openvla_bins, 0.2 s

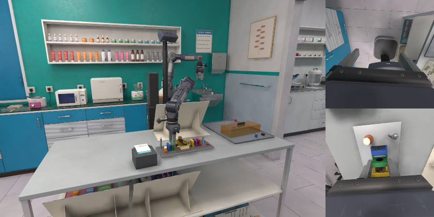R 60 208 1136, 1 97 23, -34 -22 92, 39. L 419 -342 2056, 1 97 23, 26 22 -94, 110. Base. Camera 537, -1 -97 -23

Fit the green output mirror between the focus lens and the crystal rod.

128 130 128 128 129 126 77 128 128 128 128 128 128 255 128 128 128
